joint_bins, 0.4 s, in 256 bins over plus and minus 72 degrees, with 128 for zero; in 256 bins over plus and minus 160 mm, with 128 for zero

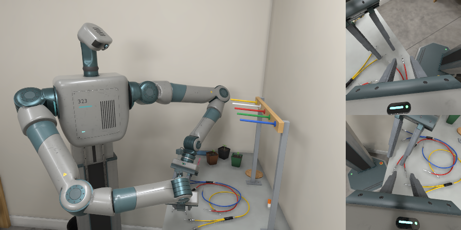R joints 52 -9 -77 71 -93 81 -74, 384 275 856, -54 36 -76, 56 83 0, 48. L joints 16 86 -71 140 -148 26 12, 307 285 856, 29 -51 -81, -87 -50 0, 48. Torso joints 789. Camera 1165 -196 1554, -84 45 -29, 48 88 0

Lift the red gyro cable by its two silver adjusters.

128 127 127 127 128 128 126 95 127 126 128 128 126 131 130 96 128
